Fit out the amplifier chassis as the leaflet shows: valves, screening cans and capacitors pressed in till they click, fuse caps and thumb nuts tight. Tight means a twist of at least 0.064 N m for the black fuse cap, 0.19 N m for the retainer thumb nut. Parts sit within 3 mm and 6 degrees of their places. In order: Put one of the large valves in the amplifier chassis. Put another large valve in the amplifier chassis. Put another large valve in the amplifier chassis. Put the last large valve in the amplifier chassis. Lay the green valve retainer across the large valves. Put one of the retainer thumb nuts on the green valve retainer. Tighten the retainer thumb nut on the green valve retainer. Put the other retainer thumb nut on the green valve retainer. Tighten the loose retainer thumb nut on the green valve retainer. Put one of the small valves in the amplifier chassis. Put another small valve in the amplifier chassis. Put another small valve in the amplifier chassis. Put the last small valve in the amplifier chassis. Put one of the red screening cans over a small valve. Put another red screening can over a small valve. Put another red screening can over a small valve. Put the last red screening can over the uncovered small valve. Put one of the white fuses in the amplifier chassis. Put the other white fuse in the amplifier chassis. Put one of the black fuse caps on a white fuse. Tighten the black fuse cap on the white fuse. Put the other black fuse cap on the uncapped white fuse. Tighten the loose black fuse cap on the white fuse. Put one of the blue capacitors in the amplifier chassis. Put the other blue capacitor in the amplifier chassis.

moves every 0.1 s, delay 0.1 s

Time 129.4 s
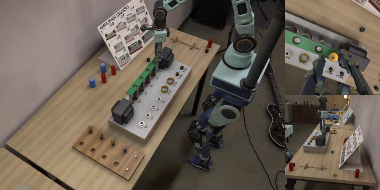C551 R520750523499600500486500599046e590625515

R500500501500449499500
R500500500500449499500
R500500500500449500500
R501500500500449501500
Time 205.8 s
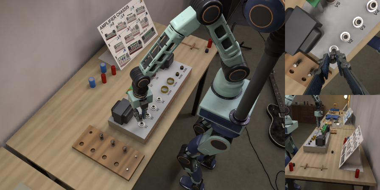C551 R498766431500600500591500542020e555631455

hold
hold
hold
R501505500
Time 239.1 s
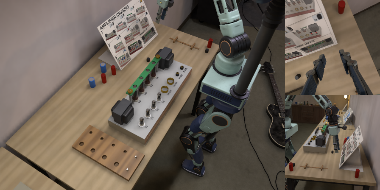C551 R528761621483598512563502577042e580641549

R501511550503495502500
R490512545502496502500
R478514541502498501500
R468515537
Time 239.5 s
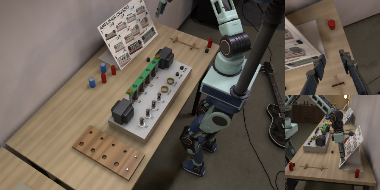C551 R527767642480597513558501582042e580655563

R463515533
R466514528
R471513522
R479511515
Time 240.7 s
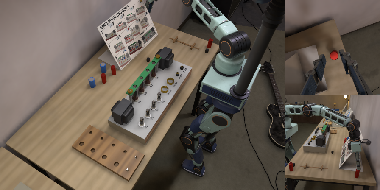C551 R508777659480597514558500582042e566694574

R500525503
R499523502
R499519500
R500513500
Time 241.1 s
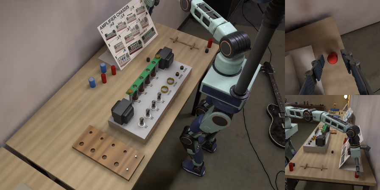C551 R508787660480597514557500582050e565703575

R500506500
hold
hold
R500500500
R500500500500500500469
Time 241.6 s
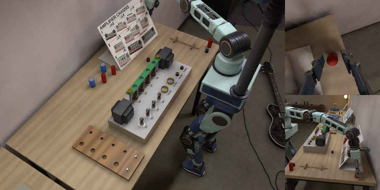C551 R508789660480597514557500582050e565705575

hold
hold
hold
hold
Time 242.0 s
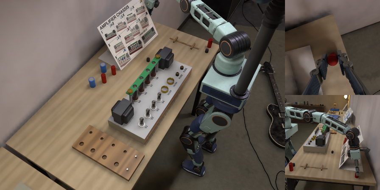C551 R508789660480597514557500582027e565705575

hold
R501498500
R504490497
R509481493
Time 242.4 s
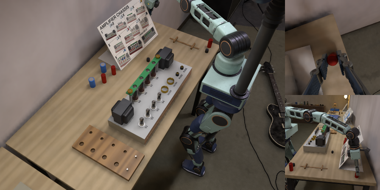C551 R508789660480597514557500582026e565704575

R517479486
R524483480500501500500
R530484474
R535485469
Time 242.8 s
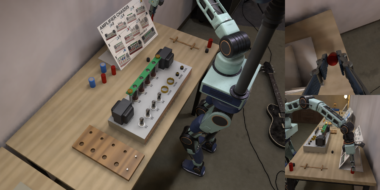C551 R516780653479597516558499582026e570680573

R534481467e526451484
R525472468
R511464469
R494462470
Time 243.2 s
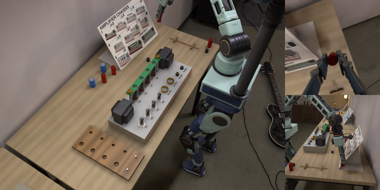C551 R528769640479596516558499581026e581657565

R482466467
R476475462
R474484457
R474490454499499500500
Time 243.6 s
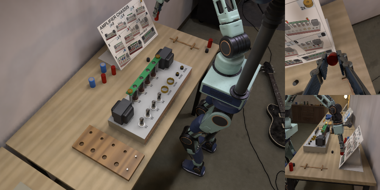C551 R520756624480597515558499582026e580644553

R477492453
R478492452
R479492451
R481492451
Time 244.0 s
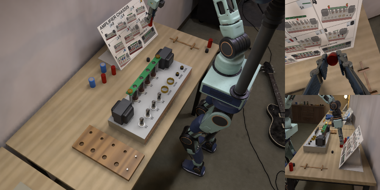C551 R511752606479597515557500582026e577637541

R484492450
R486492450
R488492450499499499500
R490492449
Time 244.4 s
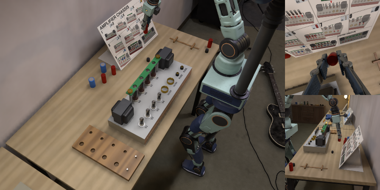C551 R503748581479597515557500582026e576631528

R492492448
R494492448
R496492448
R498492448
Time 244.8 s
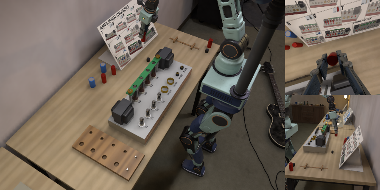C551 R500744558480597514556499583026e578626516

R500492448499499500500
R503491447
R505492448
R507492448
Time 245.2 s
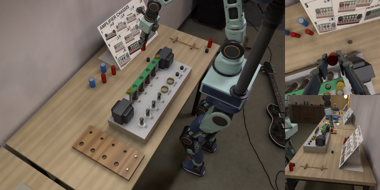C551 R500740535479597514556500583026e584622507

R509494448
R512496448
R513498449500499499500
R512499449
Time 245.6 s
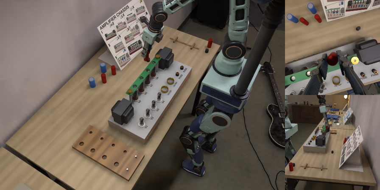C551 R505738511479597514556500583026e591620499

R511501449
R511503449
R514508452
R521517458
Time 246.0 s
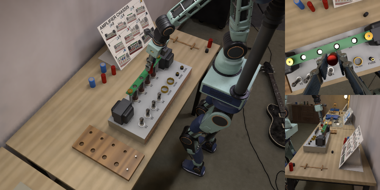C551 R510739489480597514555499584026e595619495

R524524465
R521525473499499500500
R515522480
R509517486
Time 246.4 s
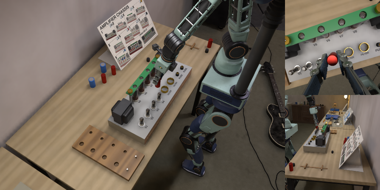C551 R520749474480597514554500584026e593620493

R505511491500500500500
hold
hold
hold
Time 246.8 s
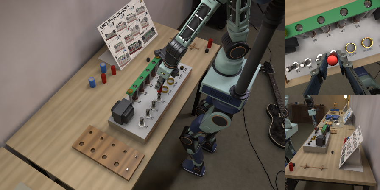C551 R522753471480597513554500584026e589620491

R500505499
R500509497
R500512498
R499513500
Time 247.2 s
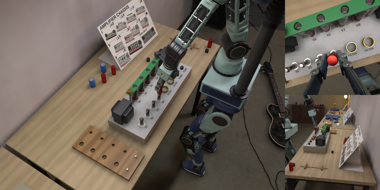C551 R522755470480597513554500584026e587621491

R500516501
R500519500
R500520499
R499518500
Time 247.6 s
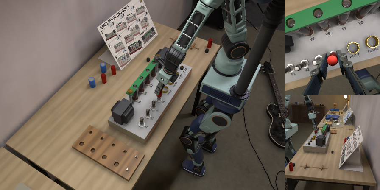C551 R522763470480597513554500584026e581623489

R500513500
R500509500
R500507500
R500507500
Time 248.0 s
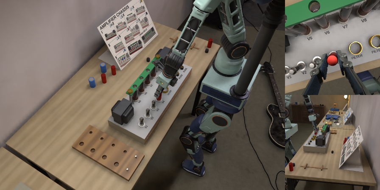C551 R522768470480597513554500584026e575625487

R499507501
R499507500500500501500
hold
hold
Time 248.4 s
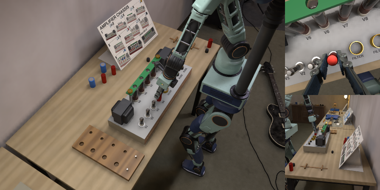C551 R522771470479597513554500584026e573626486

hold
R499501501
R499499501
hold
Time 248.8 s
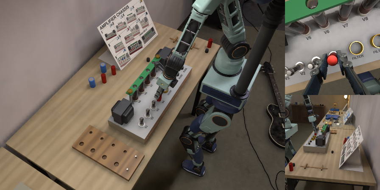C551 R522771470479597513554500584026e573626486

hold
R499499500500500500515
hold
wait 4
R499499500
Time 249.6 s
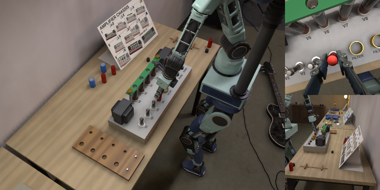C551 R522770470480597513554500584028e573626486

hold
R500498500
R500488500
R501477502
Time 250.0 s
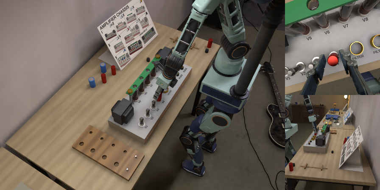C551 R522770470480597513554500584042e574626486

R500466510500500499500
R498460519
R493464532499500499500
R489473542499500498500
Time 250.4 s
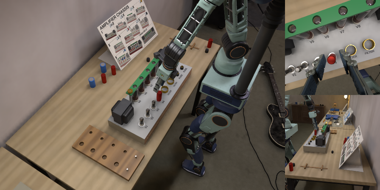C551 R521756475480597513554500584042e587621492

R484480547499500497500
R482482548
R487485550500500499500
R493488553499500499500
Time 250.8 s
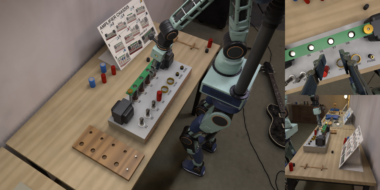C551 R514746494482598511554500584042e593619496

R499493554499499498500
R506496553500499498500
R513498552500500498500
R518500551500500499500
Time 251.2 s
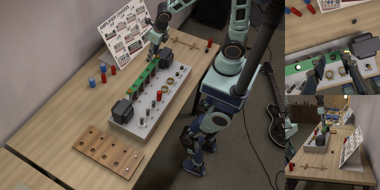C551 R514742518485598509554500584042e594619500

R523502549499500499500
R528505546499500498500
R532509543500499498500
R534513541500499498500
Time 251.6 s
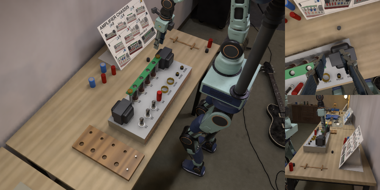C551 R524743540487599507554501584042e596619504

R533514540499500498500
R533515540499500497500
R534516539500500497500
R536517537500500498500
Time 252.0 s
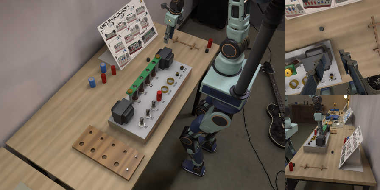C551 R539749558490599505553501585042e594620510

R538517535500500498500
R540517533499500498500
R543517530499500498500
R545517527500500497500e505506524
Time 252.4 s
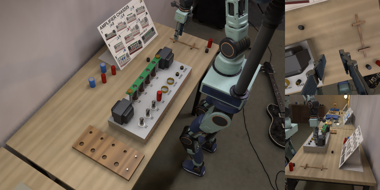C551 R556757574493600503553501585042e592623519

R546517524e507506523
R547516522500500498500e507507523
R548516519499500498500
R549515518499500498500
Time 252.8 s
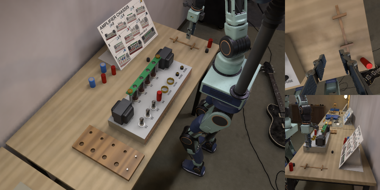C551 R576764585496600502552500585042e595625530

R550515516500500498500
R550514514500500498500
R544514511500500498500
R536513508500500498500
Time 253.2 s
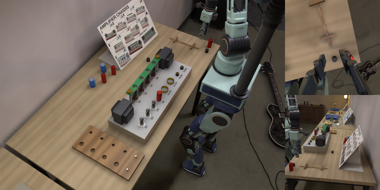C551 R598771592498600501552501585042e601629540

R526511505500500498500
R517509503
R508504502500500499500
hold
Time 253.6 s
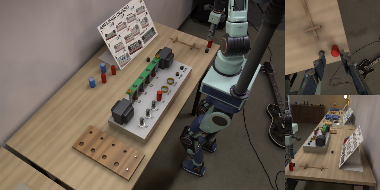C551 R611776595499600500552500585042e606632545

hold
hold
R500509503500500500508
R500518506
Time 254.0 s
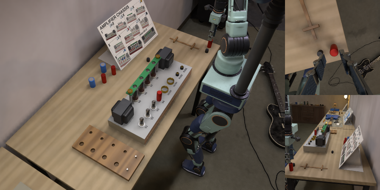C551 R611776595500600500552500585042e605633546

R500523505
R500523501
R500518499
R500512500
